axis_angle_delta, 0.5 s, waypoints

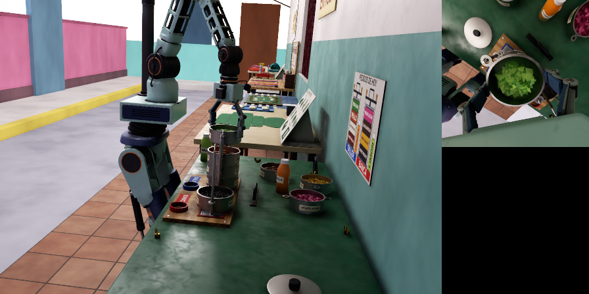R 331 -216 225, 0 0 -100, 83 -56 0, 121. Base. Camera 496 -1684 548, -12 96 -25, 99 14 5

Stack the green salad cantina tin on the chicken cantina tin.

position: -0.1 0.0 -1.1; gripper: 11.1
base: 0.0 0.0 0.0
